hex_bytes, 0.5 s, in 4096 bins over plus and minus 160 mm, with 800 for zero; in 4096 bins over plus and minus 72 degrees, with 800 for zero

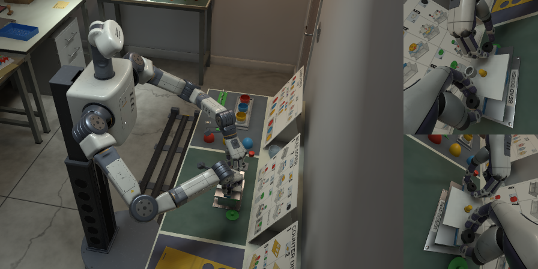R 130 1302 1191, 0 100 -1, 48 1 88, 31, tips 14 23 124, 24 70 125, 6 70 125, -10 40 62, -21 40 56. L 157 1302 1325, -1 100 0, -49 0 87, 31, tips 16 -24 124, 24 -70 125, 6 -70 126, -9 -40 61, -21 -39 55. Base. Camera 1405, 1 64 77, 100 -2 0

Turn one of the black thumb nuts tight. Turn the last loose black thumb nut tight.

8008017FD7FB8021A5ADF80681B8007FF7F37FF80080080080180F8277FC7FE80F7F28017F98017FA1ACAEF7F67EA80080080D8008008148007FE7FD8247FC802825800800800
